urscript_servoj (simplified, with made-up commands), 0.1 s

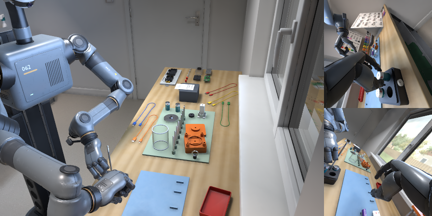R joints 64 35 -29 32 117 -86 -86, 694 -183 177, 4 49 -87, 8 86 50, 18, tips 17 23 123, 26 70 125, 6 44 75, -13 40 67. L joints 40 25 -76 107 -6 -69 39, 505 -87 73, 43 20 -88, -65 75 -14, 10, tips 17 -29 123, 25 -65 124, 6 -45 63, -14 -43 57. Torso joints 677. Base. Camera 1133 -595 797, -50 71 -49, 83 56 -3
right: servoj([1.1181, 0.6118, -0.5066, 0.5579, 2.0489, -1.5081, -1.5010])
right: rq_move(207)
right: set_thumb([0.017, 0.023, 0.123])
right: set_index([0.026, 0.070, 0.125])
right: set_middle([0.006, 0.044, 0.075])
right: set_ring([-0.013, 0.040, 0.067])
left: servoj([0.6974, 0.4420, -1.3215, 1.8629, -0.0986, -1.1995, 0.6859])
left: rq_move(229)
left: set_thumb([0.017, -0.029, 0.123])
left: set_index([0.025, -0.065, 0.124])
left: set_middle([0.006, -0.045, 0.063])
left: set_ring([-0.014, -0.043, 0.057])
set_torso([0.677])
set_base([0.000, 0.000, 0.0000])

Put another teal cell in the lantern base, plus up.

right: servoj([1.1171, 0.6125, -0.5067, 0.5602, 2.0494, -1.5075, -1.5002])
right: rq_move(208)
right: set_middle([0.006, 0.044, 0.076])
left: servoj([0.6903, 0.4401, -1.3271, 1.8528, -0.1096, -1.1886, 0.6920])
left: rq_move(255)
left: set_thumb([0.018, -0.038, 0.121])
left: set_index([0.024, -0.055, 0.121])
left: set_ring([-0.013, -0.043, 0.057])
set_base([0.000, 0.000, -0.0001])
